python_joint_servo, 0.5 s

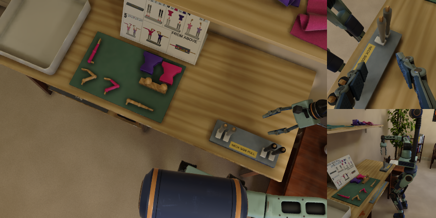R joints 77 83 91 100 135 -94 -107, 394 -84 219, -31 52 -79, 77 63 12, 59. Torso joints 380. Base. Camera -48 207 1481, 25 11 -96, 40 -92 0
arm.servo_j([1.337, 1.441, 1.580, 1.747, 2.350, -1.634, -1.871])
arm.gripper.move(0.059)
torso.move(0.380)
base.move(0.000, 0.000, 0.000)

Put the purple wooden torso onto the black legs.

base.move(0.000, 0.055, 0.001)
